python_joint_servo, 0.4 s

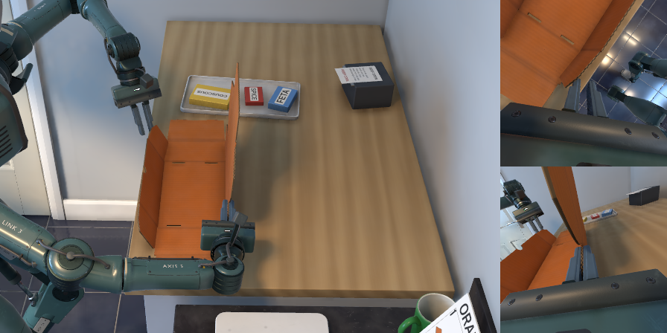R joints 67 24 -64 36 -26 82 -94, 614 -108 71, -1 100 -4, 100 1 -6, 2. L joints 102 65 -100 127 -87 65 -7, 405 181 62, 23 -33 -92, -92 -38 -9, 13. Torso joints 356. Base. Camera 627 -1321 1187, 2 77 -64, 100 0 3
right.servo_j([1.175, 0.425, -1.122, 0.621, -0.453, 1.433, -1.643])
right.gripper.move(0.002)
left.servo_j([1.789, 1.134, -1.738, 2.213, -1.527, 1.135, -0.117])
left.gripper.move(0.013)
torso.move(0.356)
base.move(0.000, 0.000, 0.000)

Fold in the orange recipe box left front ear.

right.servo_j([1.177, 0.425, -1.129, 0.618, -0.463, 1.431, -1.639])
right.gripper.move(0.000)
left.servo_j([1.794, 0.848, -1.733, 1.818, -1.299, 1.239, -0.266])
torso.move(0.355)
